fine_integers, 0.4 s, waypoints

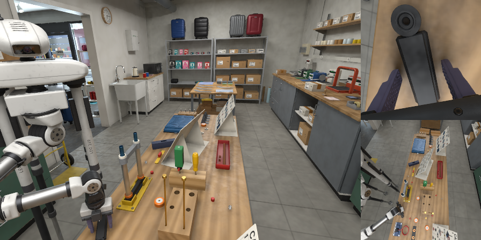R 520 114 15, 0 -1 -100, 24 97 -1, 60. Base. Camera 1182 107 685, -80 48 -35, 53 85 -3
51988,11439,1517,-3858,-31139,140,6000,0,0,0

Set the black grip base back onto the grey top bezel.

52008,11442,1536,-3856,-31149,131,2000,-12,9,1
